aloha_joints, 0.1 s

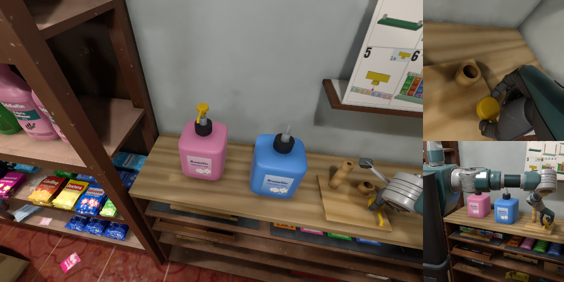R joints 93 83 -125 101 37 -58 108, 454 -520 55, 7 1 -100, 47 -88 3, 24, tips 15 20 124, 15 74 125, 6 43 74, -10 40 66, -21 39 60. Torso joints 776. Base. Camera 133 -5 650, 71 1 -71, 1 -100 0
[1.624, 1.457, -2.186, 1.761, 0.654, -1.013, 1.881, 0.25, 0.015, 0.020, 0.124, 0.015, 0.074, 0.125, 0.006, 0.043, 0.074, -0.010, 0.040, 0.066, -0.021, 0.039, 0.060, 0.776, 0.000, 0.000, 0.000]

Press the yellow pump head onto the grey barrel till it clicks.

[1.621, 1.448, -2.183, 1.760, 0.662, -1.034, 1.903, 0.19, 0.015, 0.023, 0.124, 0.015, 0.069, 0.125, 0.006, 0.044, 0.075, -0.010, 0.040, 0.066, -0.021, 0.039, 0.059, 0.776, 0.000, 0.000, 0.000]
